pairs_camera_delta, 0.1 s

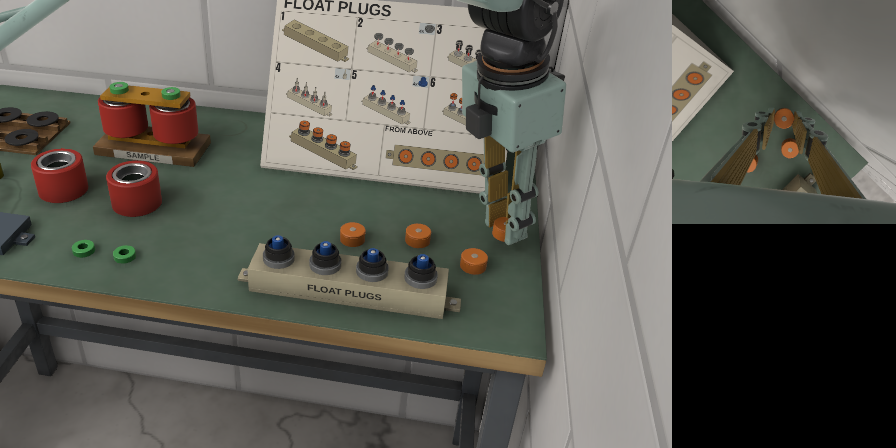R 253 -8 1064, 12 77 63, 42 54 -73, 37. Base. Camera 661, 2 -81 -58

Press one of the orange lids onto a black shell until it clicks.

position x=-26 y=-5 z=-33 rotation rx=-0.3 ry=-0.2 rz=+0.3 grip=-11 | base forward=+0 left=+0 turn_left=+0.0
